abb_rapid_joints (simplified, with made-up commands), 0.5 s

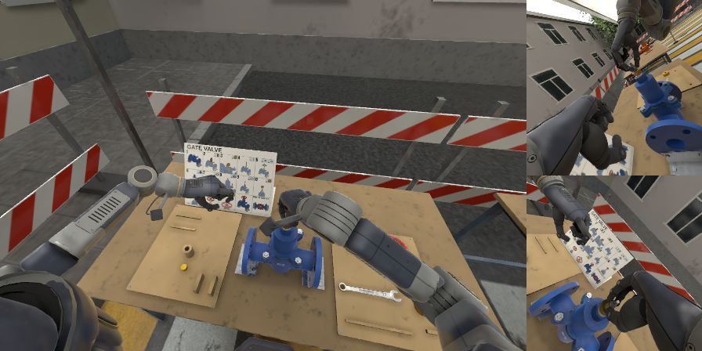R joints 23 49 -70 119 24 -94 44, 426 -1 1044, 8 4 -100, 91 40 9, 8, tips 16 37 123, 24 59 124, 6 59 124, -10 41 61, -21 40 55. L joints 75 60 -88 87 120 -60 -74, 478 202 998, 17 -42 -89, -33 83 -45, 13, tips 18 -27 107, 17 -67 107, 6 -43 74, -10 -40 66, -22 -39 59. Torso joints 651. Base. Camera 112 15 1515, 70 12 -70, 17 -99 0
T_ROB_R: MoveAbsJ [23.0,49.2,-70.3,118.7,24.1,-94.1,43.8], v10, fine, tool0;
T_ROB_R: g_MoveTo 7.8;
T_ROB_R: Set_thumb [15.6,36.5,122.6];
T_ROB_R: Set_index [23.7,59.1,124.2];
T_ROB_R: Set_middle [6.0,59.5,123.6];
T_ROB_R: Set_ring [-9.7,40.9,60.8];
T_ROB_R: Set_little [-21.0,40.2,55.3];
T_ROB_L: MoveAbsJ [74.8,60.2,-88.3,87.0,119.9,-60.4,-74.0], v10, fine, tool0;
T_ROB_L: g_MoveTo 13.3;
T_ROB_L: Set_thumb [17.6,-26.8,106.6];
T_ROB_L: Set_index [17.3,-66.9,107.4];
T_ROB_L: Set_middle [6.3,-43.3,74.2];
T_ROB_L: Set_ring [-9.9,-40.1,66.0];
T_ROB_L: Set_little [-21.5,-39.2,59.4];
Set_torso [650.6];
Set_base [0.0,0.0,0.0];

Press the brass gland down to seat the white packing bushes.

T_ROB_R: MoveAbsJ [23.8,48.1,-71.5,118.0,23.1,-92.8,43.3], v20, fine, tool0;
T_ROB_R: g_MoveTo 0.0;
T_ROB_R: Set_thumb [16.8,47.7,119.4];
T_ROB_R: Set_index [22.7,53.7,122.9];
T_ROB_R: Set_middle [6.0,56.5,123.0];
T_ROB_R: Set_ring [-9.8,41.9,59.1];
T_ROB_R: Set_little [-21.1,40.6,53.3];
T_ROB_L: MoveAbsJ [74.5,60.3,-88.2,86.7,119.9,-60.4,-74.0], v10, fine, tool0;
T_ROB_L: g_MoveTo 13.4;
T_ROB_L: Set_thumb [17.6,-26.6,106.7];
T_ROB_L: Set_index [17.1,-66.7,107.3];
T_ROB_L: Set_middle [6.2,-43.3,74.3];
T_ROB_L: Set_ring [-9.9,-40.2,65.5];
T_ROB_L: Set_little [-21.5,-38.7,59.0];
Set_base [0.2,0.1,0.0];
